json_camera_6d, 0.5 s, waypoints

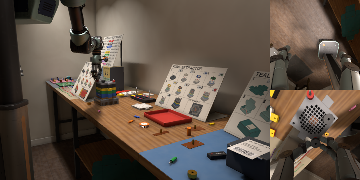R -256 -90 1436, 0 98 18, -28 17 -94, 23, tips 0 -20 146, 12 20 147, -12 20 147. L -758 -99 1281, 0 98 18, 99 2 -13, 126, tips 0 75 145, 12 -74 147, -12 -74 147. Base. Camera 350, 0 -98 -18
{"right": {"position": [-0.256, -0.090, 1.436], "rotation": [0.959, 0.049, -0.280, -0.284, 0.171, -0.944], "gripper": 0.023, "thumb": [0.000, -0.020, 0.146], "index": [0.012, 0.020, 0.147], "middle": [-0.012, 0.020, 0.147]}, "left": {"position": [-0.758, -0.099, 1.281], "rotation": [0.135, -0.175, 0.975, 0.991, 0.020, -0.134], "gripper": 0.126, "thumb": [0.000, 0.075, 0.145], "index": [0.012, -0.074, 0.147], "middle": [-0.012, -0.074, 0.147]}, "base": [0.000, 0.000, 0.000]}

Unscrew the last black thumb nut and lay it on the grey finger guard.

{"right": {"position": [-0.256, -0.088, 1.437], "rotation": [0.522, 0.150, -0.839, -0.853, 0.094, -0.514], "gripper": 0.027, "thumb": [0.000, -0.022, 0.146], "index": [0.012, 0.021, 0.147], "middle": [-0.012, 0.022, 0.147]}, "left": {"position": [-0.757, -0.100, 1.280], "rotation": [0.135, -0.176, 0.975, 0.991, 0.020, -0.134], "gripper": 0.126, "thumb": [0.000, 0.075, 0.145], "index": [0.012, -0.074, 0.147], "middle": [-0.012, -0.074, 0.147]}, "base": [0.000, 0.000, 0.000]}
